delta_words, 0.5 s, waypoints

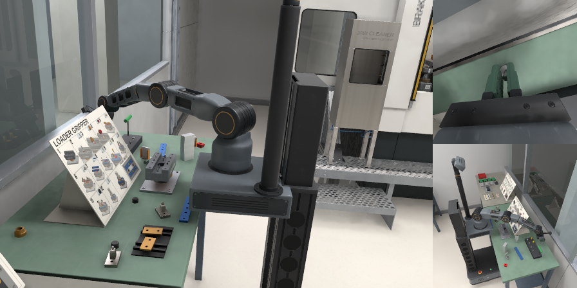R -509 603 1612, -39 91 10, 25 0 97, 11. Base. Camera 1516, 2 34 94, 100 -6 0

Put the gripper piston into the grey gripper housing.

R up 41 near 1 tipright 1 close 11 B500500500
